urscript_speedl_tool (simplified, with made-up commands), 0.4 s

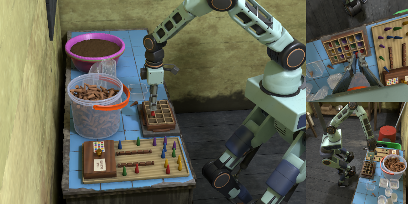R 28 1000 1520, 0 100 -1, 14 -1 -99, 7. Base. Camera 1109, 2 54 84, 100 -3 0

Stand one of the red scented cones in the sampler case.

speedl(in_tool([0.109, -0.188, -0.001, 0.00, 0.00, 0.00]), a=5)
rq_move(247)
set_base([0.000, 0.000, 0.000])
